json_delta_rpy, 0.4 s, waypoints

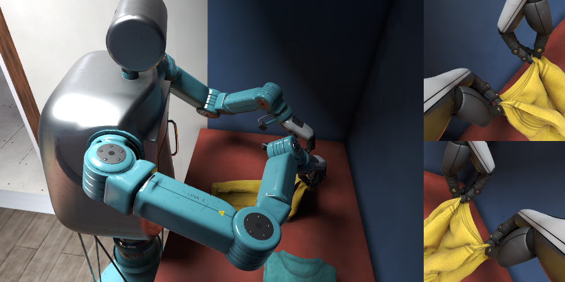R 556 -6 152, 11 6 -99, 89 43 12, 0, tips 17 46 122, 23 57 126, 5 52 124. L 552 124 153, 12 -4 -99, -94 31 -13, 0, tips 17 -46 121, 22 -58 126, 3 -51 122. Base. Camera 277 -722 886, -1 78 -63, 100 2 1

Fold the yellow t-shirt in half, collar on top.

{"right": {"thumb": {"thumb_x": 3.0, "thumb_y": 29.7, "thumb_z": -17.4}, "index": {"index_x": -3.0, "index_y": -27.0, "index_z": -13.5}, "middle": {"middle_x": 0.4, "middle_y": -11.1, "middle_z": -6.1}}, "left": {"position": {"x": -0.7, "y": -0.2, "z": 0.5}, "rotation": {"roll": -0.4, "pitch": -0.7, "yaw": 0.0}, "thumb": {"thumb_x": 3.2, "thumb_y": -26.8, "thumb_z": -16.0}, "index": {"index_x": -2.8, "index_y": 28.0, "index_z": -14.0}, "middle": {"middle_x": 1.3, "middle_y": 6.2, "middle_z": -3.5}}, "base": {"forward": -8.6, "left": -0.2, "turn_left": 0.0}}
